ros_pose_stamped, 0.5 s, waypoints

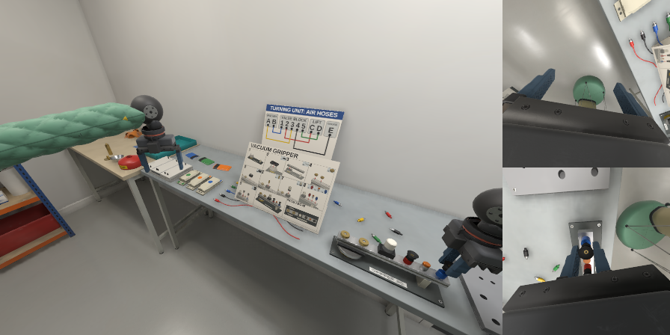R 317 -588 114, 0 0 -100, -85 53 0, 25. L 743 217 259, 0 0 -100, 0 -100 0, 110. Base. Camera 147 -17 572, 86 -14 -50, -16 -99 0
right_pose: {position: {x: 0.3173, y: -0.5881, z: 0.1144}, orientation: {x: 0.486, y: -0.874, z: 0.000, w: 0.001}}
right_gripper: {position: 0.0250}
left_pose: {position: {x: 0.7426, y: 0.2173, z: 0.2592}, orientation: {x: -1.000, y: 0.000, z: 0.001, w: 0.001}}
left_gripper: {position: 0.1100}
base: {forward: 0.0000, left: 0.0000, turn_left: 0.000}

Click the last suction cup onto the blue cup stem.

right_pose: {position: {x: 0.3178, y: -0.5887, z: 0.1061}, orientation: {x: 0.486, y: -0.874, z: 0.000, w: 0.000}}
right_gripper: {position: 0.0221}
left_pose: {position: {x: 0.7427, y: 0.2172, z: 0.2592}, orientation: {x: -1.000, y: 0.000, z: 0.001, w: 0.001}}
